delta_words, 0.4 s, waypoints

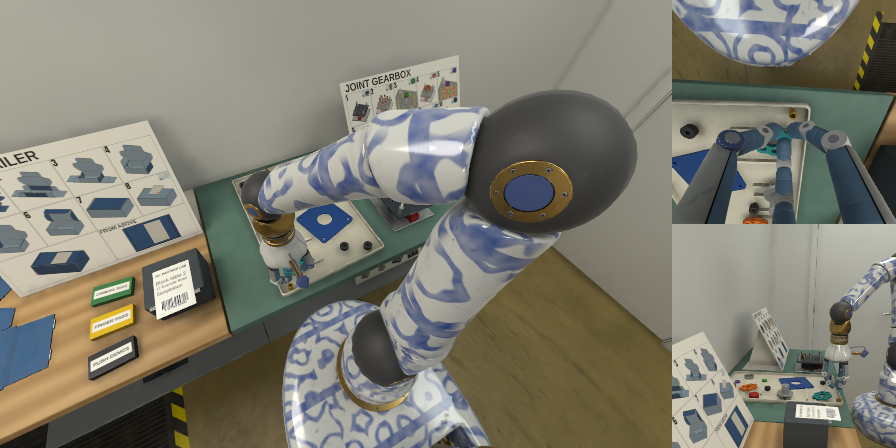R -101 547 277, 2 100 0, -100 2 0, 9, tips 0 -13 147, 11 6 146, -11 6 147. Base. Camera 613, 0 80 60, 100 0 0

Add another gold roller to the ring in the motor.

R left 15 down 21 near 15 ccw 2 tipleft 1 open 1t500500500i500500501m499500500
